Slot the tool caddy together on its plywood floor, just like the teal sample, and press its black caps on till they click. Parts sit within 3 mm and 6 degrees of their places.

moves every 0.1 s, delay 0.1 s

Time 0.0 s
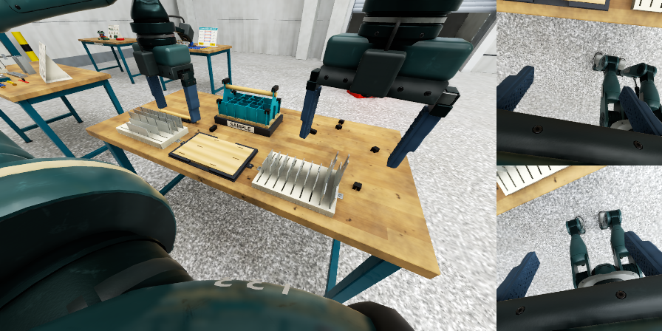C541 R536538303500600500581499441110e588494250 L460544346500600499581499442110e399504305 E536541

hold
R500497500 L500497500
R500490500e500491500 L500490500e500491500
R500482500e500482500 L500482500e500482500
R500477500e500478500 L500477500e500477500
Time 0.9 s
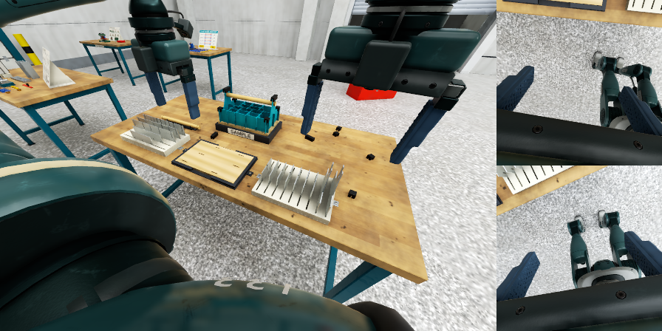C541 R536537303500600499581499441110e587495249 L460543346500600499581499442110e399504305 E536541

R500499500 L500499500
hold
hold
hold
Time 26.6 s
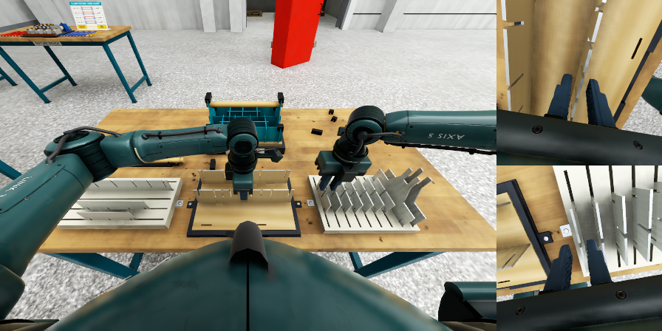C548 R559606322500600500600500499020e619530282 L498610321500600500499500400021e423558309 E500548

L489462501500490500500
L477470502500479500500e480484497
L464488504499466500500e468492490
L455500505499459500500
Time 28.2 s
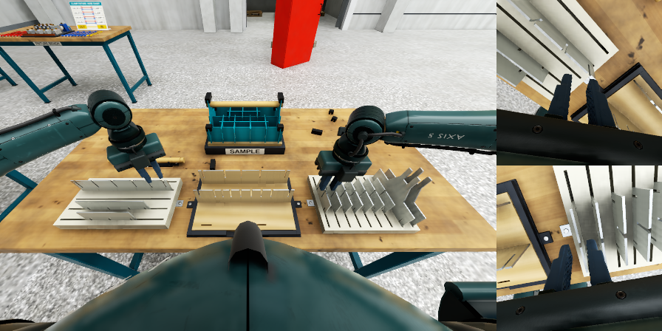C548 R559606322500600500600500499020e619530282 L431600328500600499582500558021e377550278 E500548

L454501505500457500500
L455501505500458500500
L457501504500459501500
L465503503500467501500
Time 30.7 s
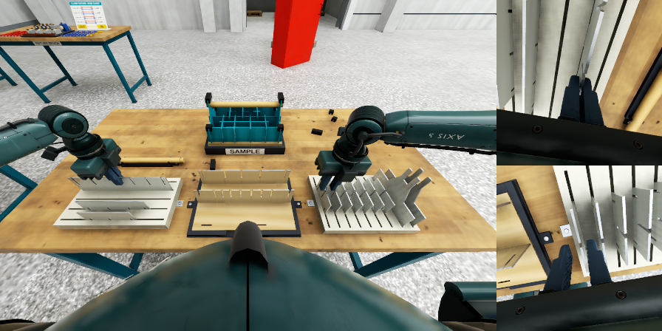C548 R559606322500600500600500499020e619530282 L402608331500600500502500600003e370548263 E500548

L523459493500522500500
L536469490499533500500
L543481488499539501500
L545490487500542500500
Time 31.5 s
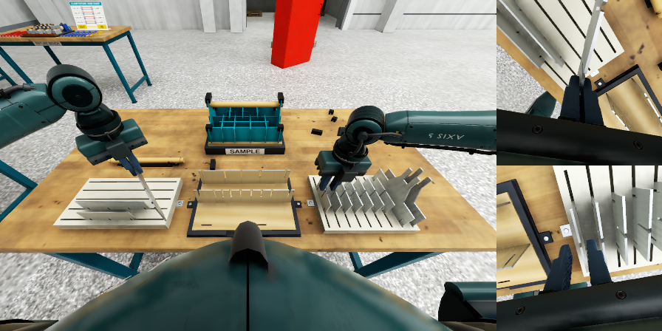C548 R559606322500600500600500499020e619530282 L428588324499600500578501563003e375546274 E500548

L546497486499543499500
L546498487500542500500
L546498487500542500500e526498531
L545498487500542500500e527491530
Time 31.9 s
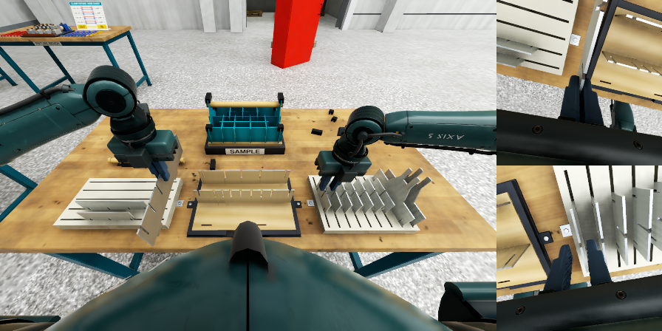C548 R559606322500600500600500499020e619530282 L448586317500600500600500502003e384548287 E500548

L545498487500542500500e531492530
L546499486500542500500e534496529
L546501486499542499500e537490527
L545504487499542499500e538492524
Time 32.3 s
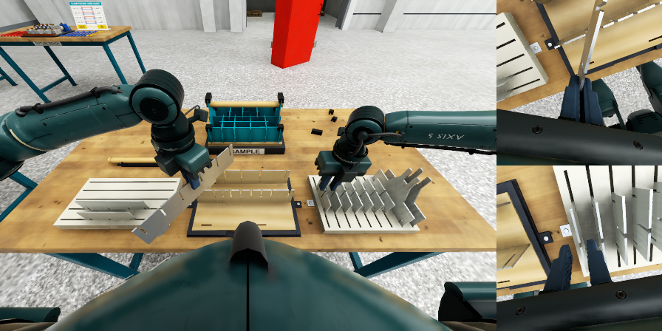C548 R559606322501600500600499499020e619530282 L468586311499600500581500442003e398545300 E500548

L543514488500541500500e540502521
L540525488501538500500
L534535490500532499500
L527537493500525499500
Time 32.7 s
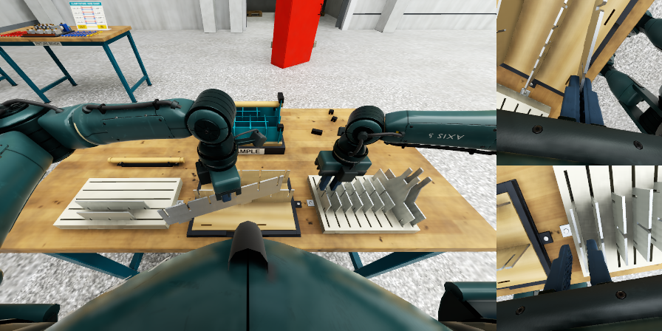C548 R559606322500600500600500499020e619530282 L489592304499600500524500403003e415545309 E500548

L516532495500515500500
L507523498500506500500
L502511499
L500503500
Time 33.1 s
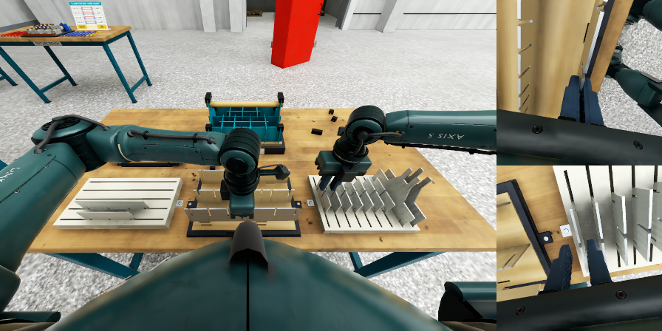C548 R559606322500600500600500499020e619530282 L498605302499600500499500400003e423553310 E500548

hold
L499499500500500500500
L499500500
L499503501
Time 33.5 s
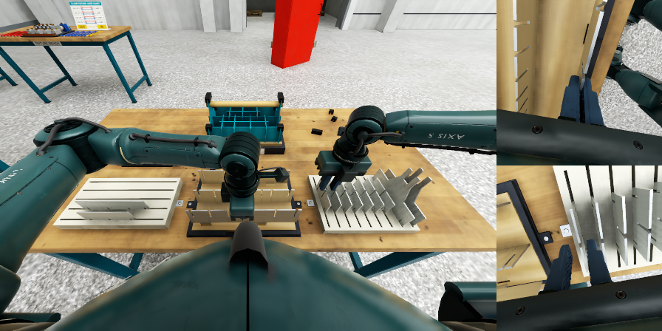C548 R559606322500600500600500499020e619530282 L498606302500600500499500400003e423553310 E500548

L500505501
L500506500
L500507499
L500507500
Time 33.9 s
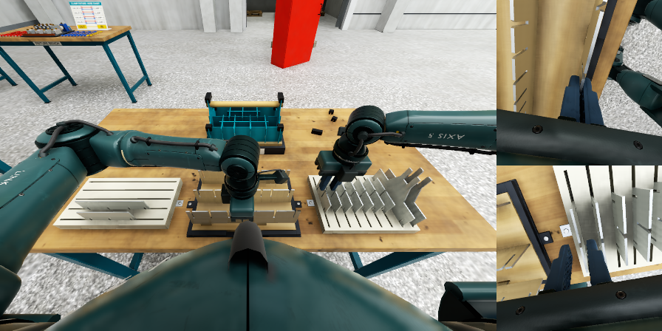C548 R559606322500600500600500499020e619530282 L497609302500600500499500400003e422554310 E500548

L500506500
L500506500
L500505500
L500503500
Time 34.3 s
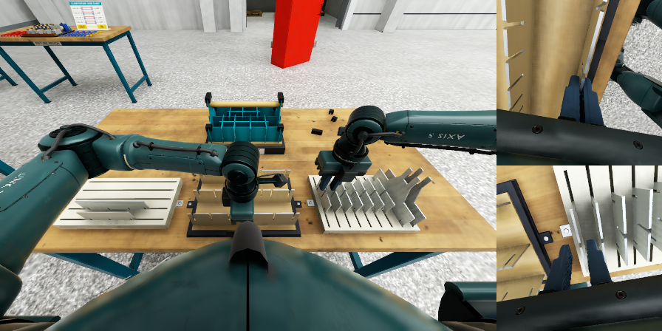C548 R559606322500600500600500499020e619530282 L497612302500600500499500400003e422556310 E500548

hold
hold
R500509500 L500502500500501500518
R501518499
R501520499
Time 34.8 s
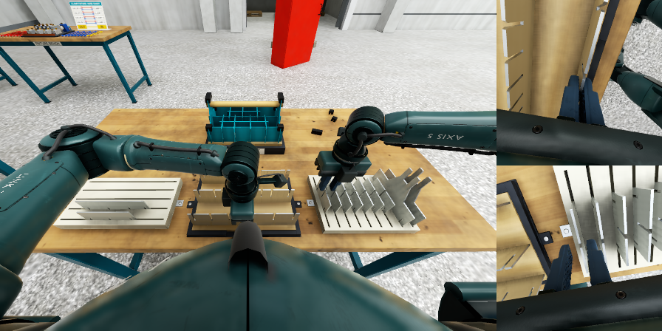C548 R559608322500600500600500499020e619530282 L498612302500600500498500400009e422556310 E500548

R501517499500499500500
R500510499
R500504500
hold
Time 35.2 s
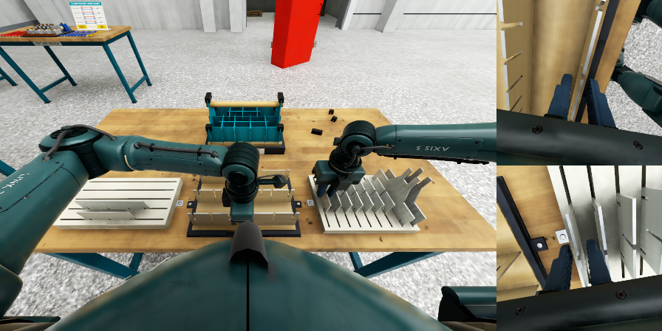C548 R559615321501600499600499500020e618533283 L497612302500600500498500400021e422556309 E500548

R500500500500500500480
hold
hold
hold
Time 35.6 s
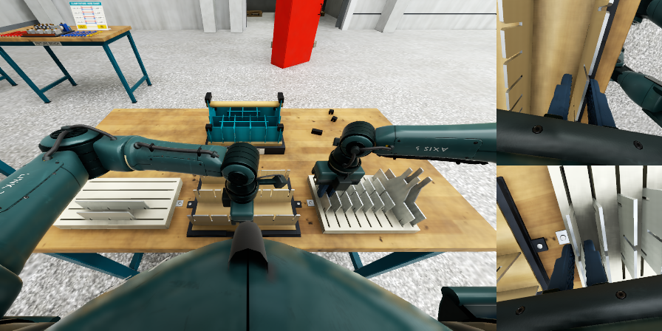C548 R559615322501600500600499500014e618533283 L497612302500600500498500400021e422556309 E500548

hold
hold
L500499500
L500490500
L499479500
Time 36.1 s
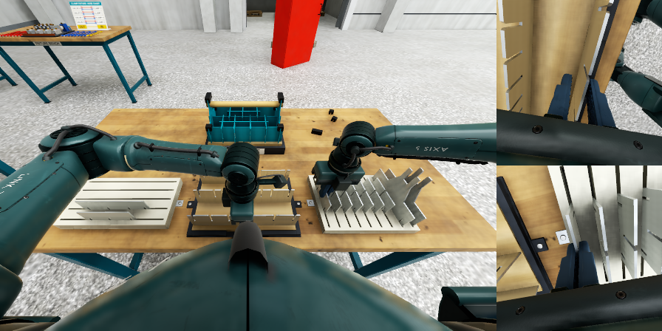C548 R559615322501600500600499500002e618533283 L497612302500600500498500400021e422556309 E500548

L495468501
L489463503
L473475506
L458492509
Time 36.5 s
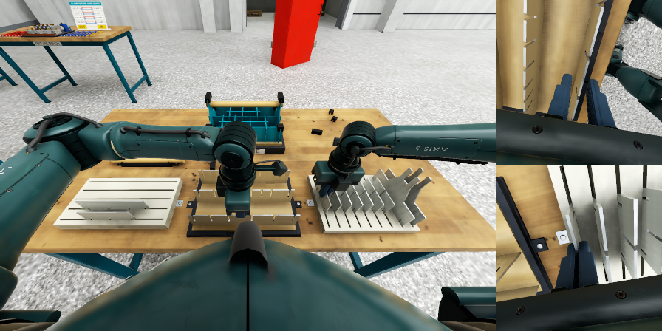C548 R559615322500600500600500500002e618533283 L495599303500600500498500400021e420550310 E500548

L451502510
R500498500 L450505510e452496473
R501489500 L450505510e456494470
R499478500 L450504510
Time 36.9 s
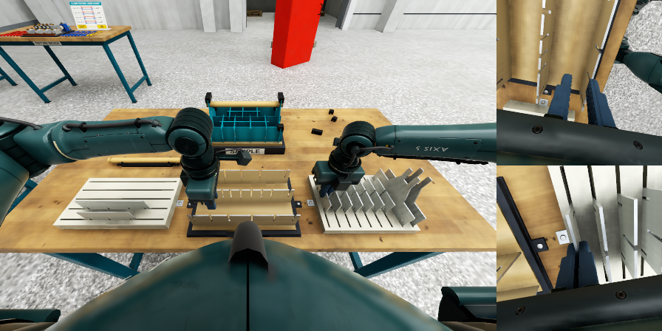C548 R559615321501600500600499500002e618533283 L475598307500600499498499400021e400548301 E500548

R494465499 L450504510
R488457498 L450503510
R475461497 L450502507
R461469495 L450503502
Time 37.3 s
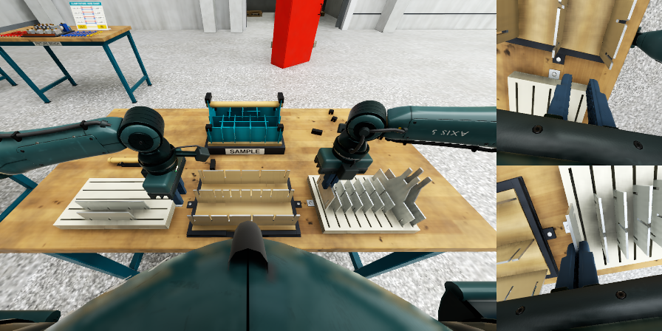C548 R556601321500600500600500500002e618528282 L453600312500600499498499400021e383546286 E500548

R453476494e471483527 L450504496
R451481493e465483528 L450504492
R449488493e462487528 L450504490
R448494493e458491527 L451504490500499500500
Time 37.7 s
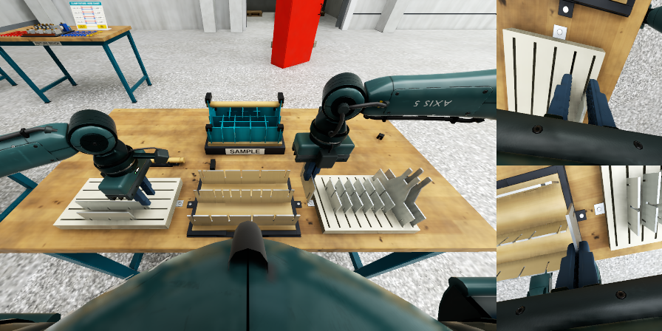C548 R538589319501600500600499500002e607521293 L431602311500600499498499400021e371544266 E500548

R447498494 L452504490
R447499494 L456504491
R448500493 L468507493
R448501493 L481509496
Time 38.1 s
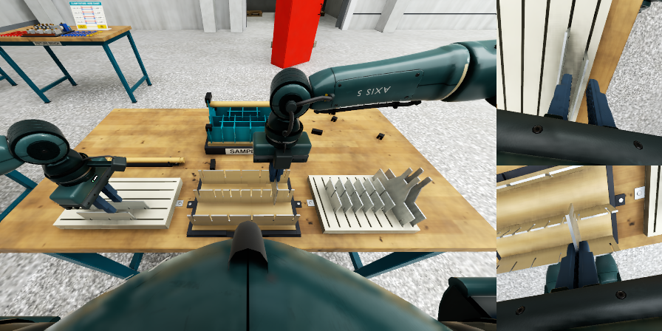C548 R514588317501600500600499500002e587518305 L411603307501600499499499400021e366540247 E500548

R448501494 L491506499
R448500494e449498508
R449500493
R453501494
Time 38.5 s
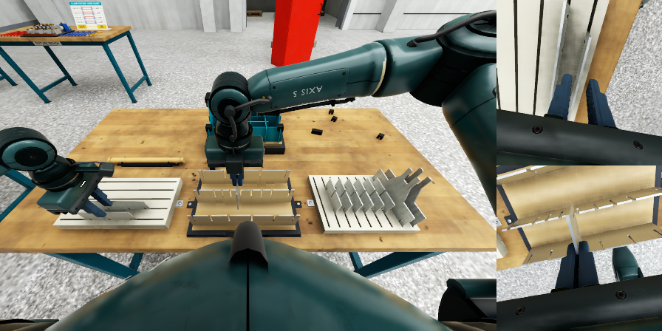C548 R491588314501600500600499500002e565518310 L405606306500600499499499400021e365539243 E500548

R466507496
R481511498
R493508499
hold
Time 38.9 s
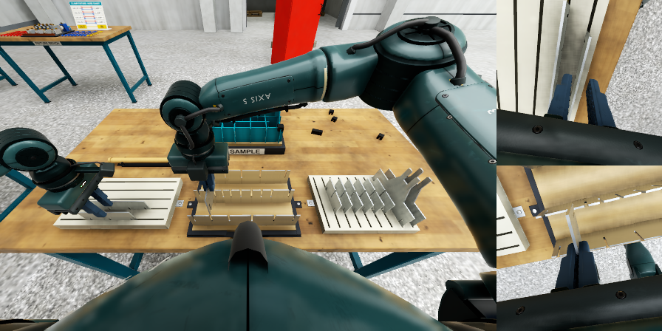C548 R476591312501600500600499500002e550521311 L406606306500600499499499400021e365539244 E500548

hold
hold
R501504499500501500500
R500508498
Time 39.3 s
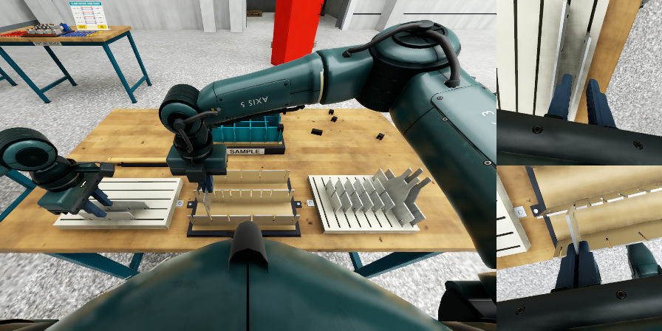C548 R476591312500600500600500500002e549521311 L406606306500600499499499400021e365539244 E500548

R500511499
R500513500
R500515500
R500517500
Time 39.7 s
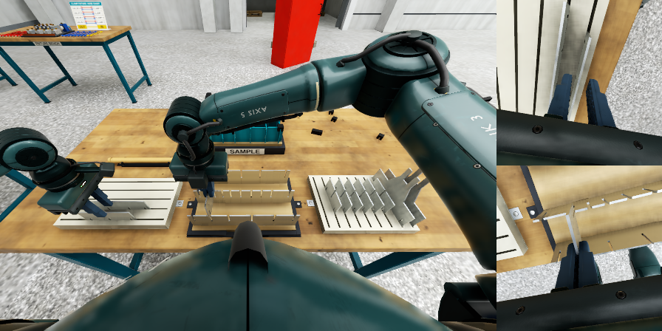C548 R476597312500600500600500499002e549523312 L406606306500600499499499400021e365539244 E500548

R500518500
R500519500
R500519500
R500518500
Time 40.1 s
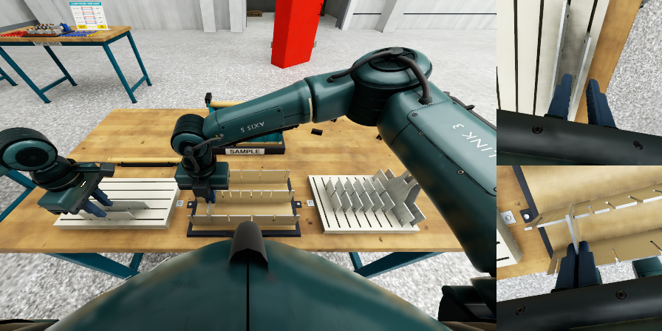C548 R476605311500600500600500499002e548528312 L406606306500600499499499400021e365539244 E500548

R500517500
R500515500
R500509499500500500500
hold
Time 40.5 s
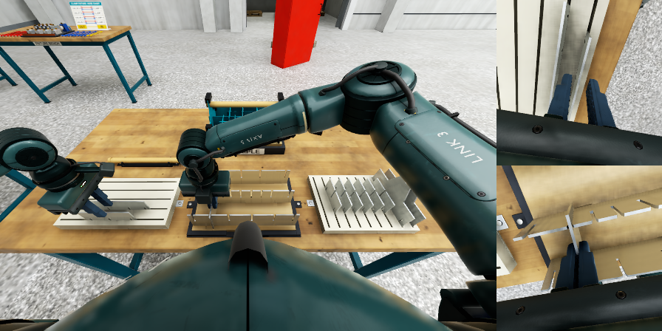C548 R476612312500600501600500499002e547532312 L406606306500600499499499400021e365539243 E500548

hold
R500502499500500500518
hold
hold
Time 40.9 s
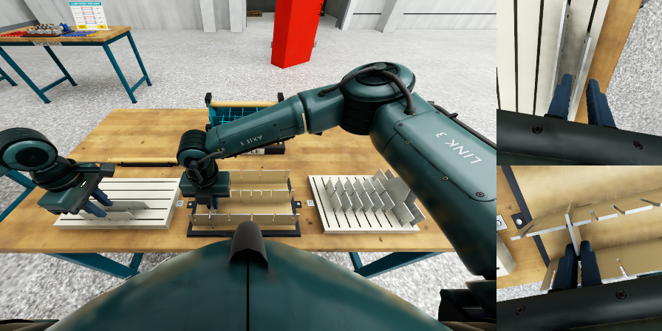C548 R476612311501600501600499499011e547532313 L405606306500600499499499400021e365539244 E500548

L500500500
R500493500
R500483500
R505473501
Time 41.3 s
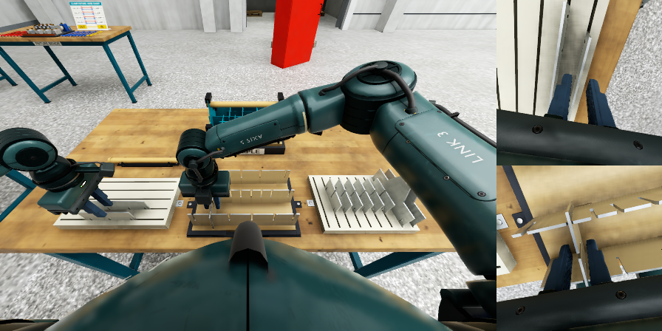C548 R476610311500600501600500499020e547532312 L406606306500600499499499400021e365539243 E500548

R514465502e518477499
R528472504e529479499
R543490505e541489499
R552504506e549497497
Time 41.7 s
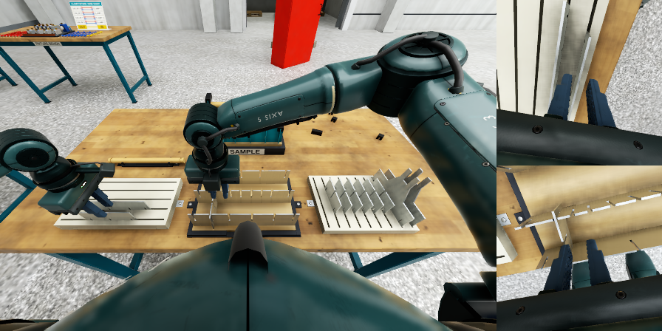C548 R484599313500600501600500499020e555524312 L406606306500600499499499400021e365539244 E500548

R554505507
R554503507
R554501506
R554501507
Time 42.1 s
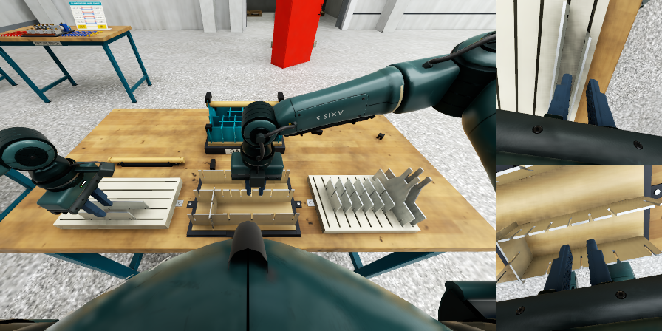C548 R508600315500600501600500499020e577522309 L405606306500600499499499400021e365539243 E500548

R554501507499500499500
R554500507e546499475
R554500507e545498471
R554502507e542504469
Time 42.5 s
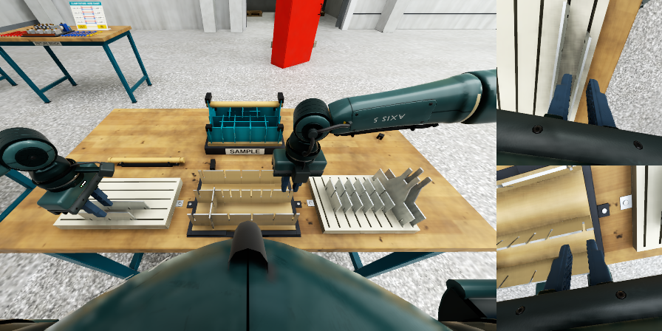C548 R529600317500600500600500499020e599523299 L405606306500600499499499400021e365539243 E500548

R554504506e539507467
R553506506e534507467
R551507507e529508468
R543509506e521508474
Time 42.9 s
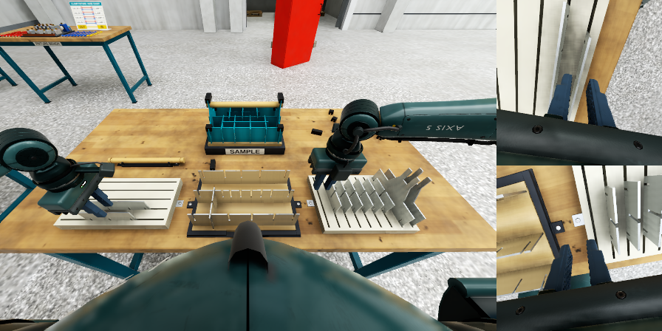C548 R555602320500600500600500499020e616526285 L405606306500600499499499400021e365539244 E500548

R529511504
R515510502
hold
R501501500
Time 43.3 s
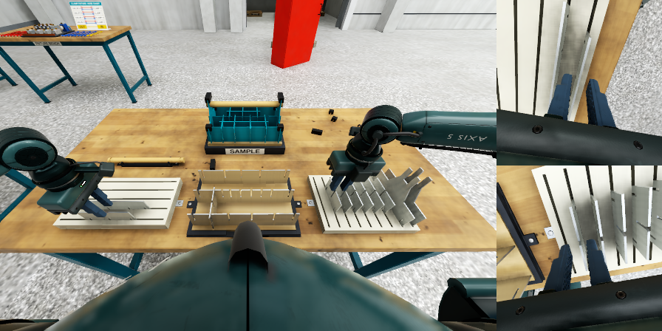C548 R566606321500600499600500499020e622528277 L405606306500600499499499400021e365539243 E500548

hold
hold
R500509500
R500518500
R500520500
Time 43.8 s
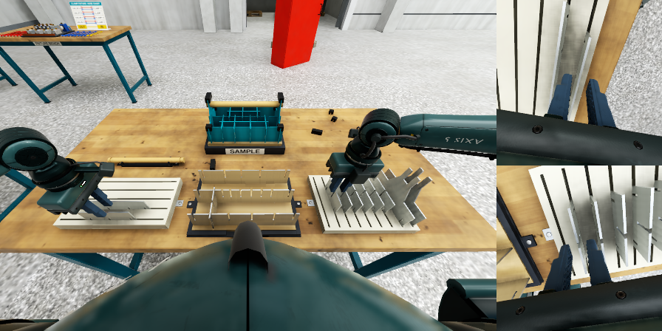C548 R567609321501600499600499499020e622529277 L405606306500600499499499400021e365539244 E500548

R500517500500499500500
R500511500
hold
hold
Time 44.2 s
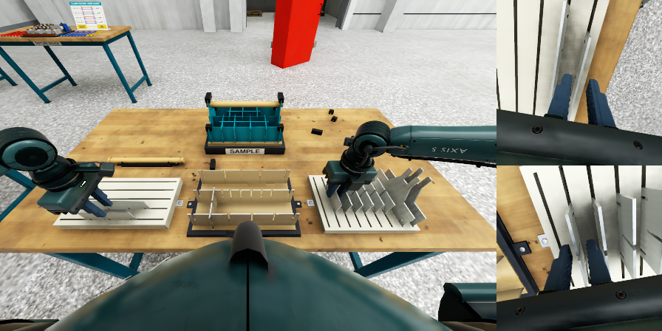C548 R567615321501600499600499500020e621532279 L405606306500600499499499400021e365539243 E500548

R500499500500500500480
hold
hold
hold
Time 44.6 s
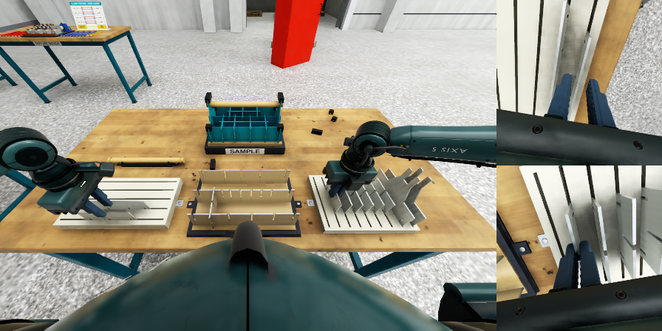C548 R567615321501600499600499500003e621532279 L405606306500600499499499400021e365539243 E500548

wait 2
R500499500
R500490500
R499478500
R494465499e500485497
